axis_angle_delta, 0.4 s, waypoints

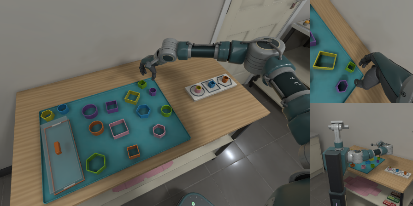R 690 -306 914, 0 0 -100, 100 -6 0, 46, tips 15 16 125, 24 77 126, 7 77 126, -10 40 66, -21 39 59. Base. Camera 289 151 1493, 36 -47 -80, -77 -64 3

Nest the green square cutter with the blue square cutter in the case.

position: 3.0 2.0 -2.2; rotation: -0.02 -0.20 0.98 3.1; gripper: 4.6; thumb: 0.0 0.0 0.0; middle: 0.0 0.0 0.0; ring: 0.0 0.0 0.0; little: 0.0 0.0 0.0
